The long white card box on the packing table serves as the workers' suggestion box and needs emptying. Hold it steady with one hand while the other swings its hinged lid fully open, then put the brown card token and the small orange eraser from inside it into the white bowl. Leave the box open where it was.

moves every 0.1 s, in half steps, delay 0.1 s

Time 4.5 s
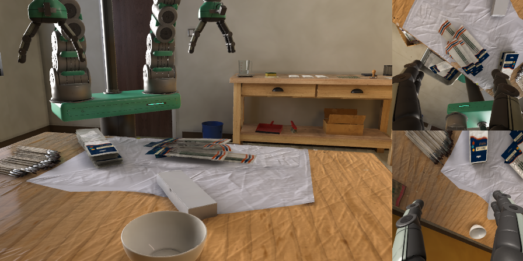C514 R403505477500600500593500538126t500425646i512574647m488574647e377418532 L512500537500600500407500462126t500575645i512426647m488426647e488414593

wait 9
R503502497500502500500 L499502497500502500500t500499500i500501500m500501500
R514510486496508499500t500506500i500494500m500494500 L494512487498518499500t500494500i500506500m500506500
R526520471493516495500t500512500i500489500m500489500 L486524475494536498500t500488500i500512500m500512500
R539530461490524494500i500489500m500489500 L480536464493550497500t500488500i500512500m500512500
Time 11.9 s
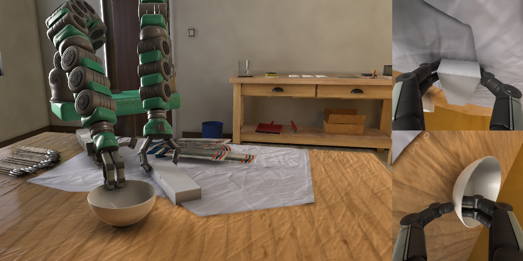C514 R449582434530577443536436432008t500485630i512510630m488510630e401487512 L470589492508590457591511539066t500545645i512462647m488461647e462471554

R484498519t500504498i500497499m500497499e467490498
R492498510t500501500i500499500m500499500
Rt500499500i500501500m500501500
Rt500498500i500502500m500501500
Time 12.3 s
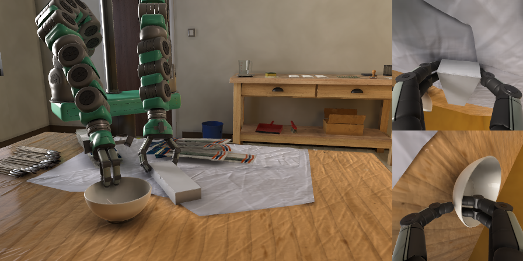C514 R446582438530576443536436432009t500485630i512510631m488511631e394485511 L470589492508590457591511539066t500545645i512462647m488461647e462471554

Rt500497499i500502499m500502499
Ri500503499m500503499
Rt500495500i500507500m500508499
Rt500497500m500506500
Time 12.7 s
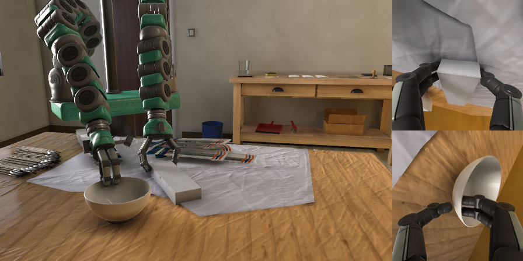C514 R446582438530577443536436432013t500482629i512512630m488513631e394485511 L470589491508590457591511539066t500545645i512462647m488461647e462471553

hold
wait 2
Rt500501500
hold
Re501492492
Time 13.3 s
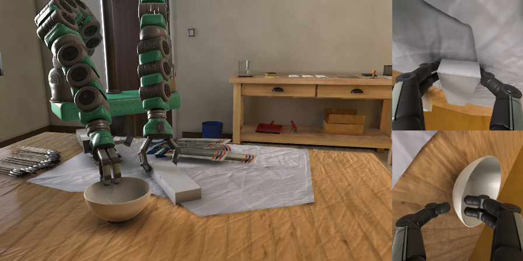C514 R446582438530577443536436432022t500479629i512519631m488519631e394485511 L470589491508590457591511539066t500545645i512462647m488461647e462471553

R498486506t500496500i500504500m500504500
R494458517e475458499
R492448516500498500500t500495500i500505500m500505500e475446499
R494468510502496501500t500492501i500508500m500509500e489458496
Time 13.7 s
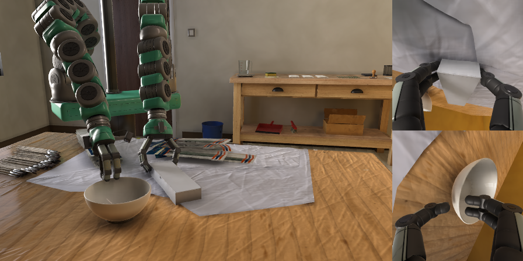C514 R445576440530576443536435433028t500477629i512522631m488522631e391478511 L470589492508590457591511539066t500545645i512462647m488461647e462471553

R501486509504494501500t500491502i500509500m500509500e502474494
R502492505503492503500t500493501i500507500
R500494504501492503500
R500494504501494503500t500499499
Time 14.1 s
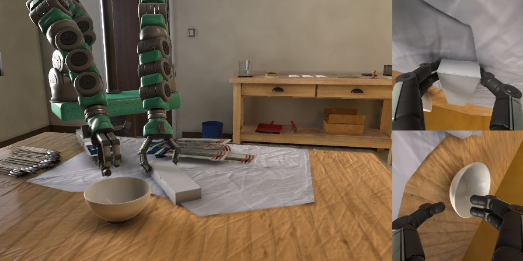C514 R445573442531578445540437433044t500469631i512530631m488530631e391474510 L470589491508590457591511539066t500545645i512462647m488461647e462471553

R502492505502494501500
R506492507502492501500
R503494508504492501500
R501496509503494503500
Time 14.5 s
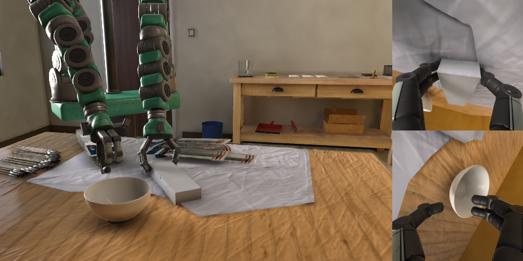C514 R446571443533578447544438435046t500468630i512531631m488531631e393470509 L470589491508590457591511539066t500545645i512462647m488461647e462471553

R504486501501494503500
R508478497500492500500
R506486502500492500500
R500502511503494503500e541484511
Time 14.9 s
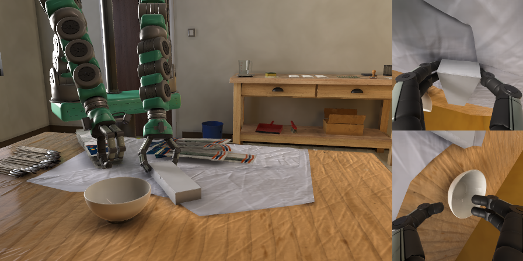C514 R447568443534580450549439437046t500468630i512531631m488531631e400462509 L470589491508590457591511539066t500545645i512462647m488461647e462471554

R499510514505492504500e552492516
R500512517507484505500
R505506519507476505500
R510500519507474505500e509500504
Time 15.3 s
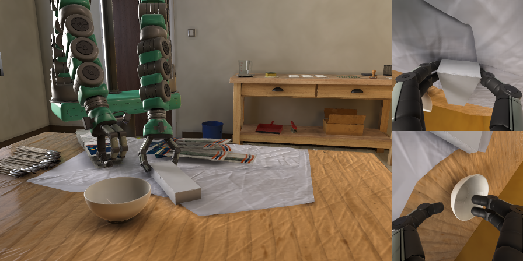C514 R447569446535582454554443439046t500468630i512531631m488531631e409461512 L470589492508590457591510539066t500545645i512462647m488461647e462471553

R513498516507472505500e503498499
R515498521506462507500e498502493
R520498531509450505500
R523498535508444501500
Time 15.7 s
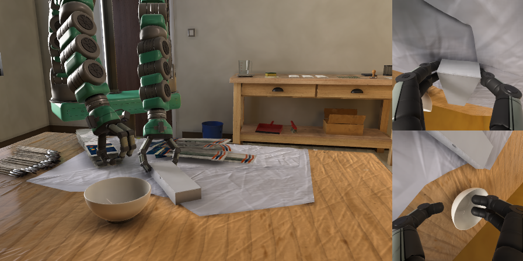C514 R451570452541586470573449454046t500468630i512531631m488531631e410462512 L470589491508590457591511539066t500545645i512462647m488461647e462471553

R526498534507442498500
R524498533506442496500
R524494531505442491500
R525494529503444486500
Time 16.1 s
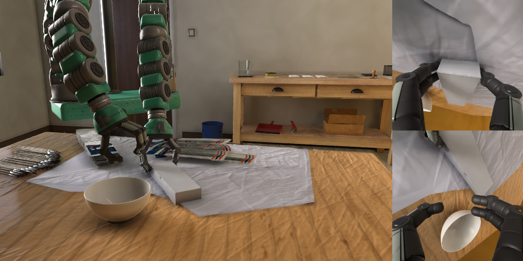C514 R456570460548587491585451481046t500468630i512531631m488531631e408464508 L470589492508590457591511539066t500545645i512462647m488461647e462471553

R526496532502444484500
R530504533501444481500
R532516534502448479500
R537534527501462481500
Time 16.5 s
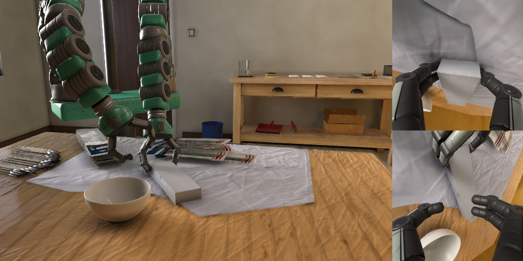C514 R461570468555582514581443516046t500468630i512531631m488531631e405470501 L470589491508590457591511539066t500545645i512462647m488461647e462471554

R534554522501480487500
R529552513500492494500
R521540506
R510522502
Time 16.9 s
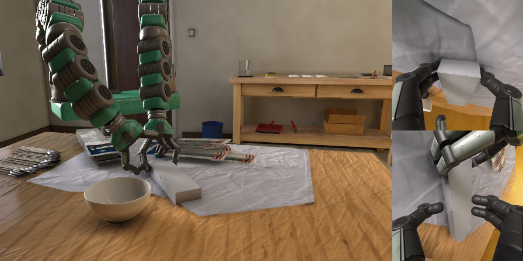C514 R469579473559577525571436530046t500468630i512531631m488531631e406482495 L470589492508590457591511539066t500545645i512462647m488461647e462471554

R502506501
R500498500498500499500
hold
R503500499
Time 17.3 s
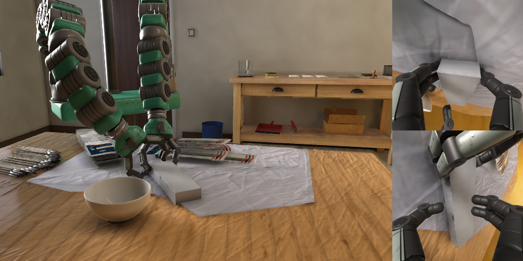C514 R470582474559577525571436530046t500468630i512531631m488531631e407484495 L470589491508590457591511539066t500545645i512462647m488461647e462471553

R514498503
R523496507500498500500
R523498507
R515500506
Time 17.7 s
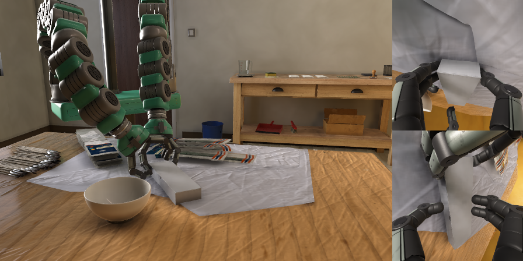C514 R473582475559577526570436531046t500468630i512531631m488531631e409484496 L470589492508590457591511539066t500545645i512462647m488461647e462471553

R509500504
R507498503
hold
R504500501
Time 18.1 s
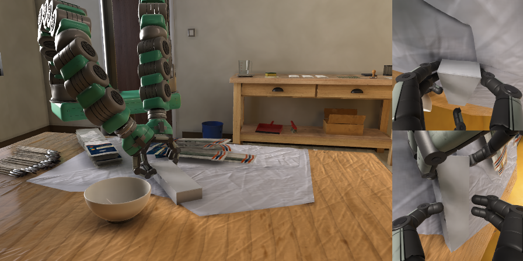C514 R475582475559577526570436531047t500467630i512531631m488531631e410484496 L471589492508590457591511539066t500545646i512462647m488462647e462471553

Rt500502500
R502498501
hold
R502498501
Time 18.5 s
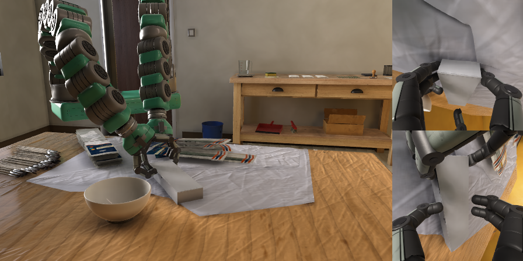C514 R475582475559577526570436531047t500467630i512531631m488531631e410484496 L471589492508590457591511540066t500545646i512462647m488462647e462471554

R501496503t500503499
R499494502
R502494501
R502492501
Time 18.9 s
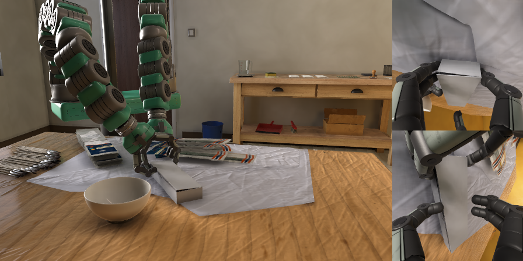C514 R475581475559577525570436531046t500468629i512531631m488531631e410483497 L471589492508590457591511539066t500545646i512462647m488462647e462471554

R502488501
R504486501499500502500
R506484502499500504500
R507482503498500506500
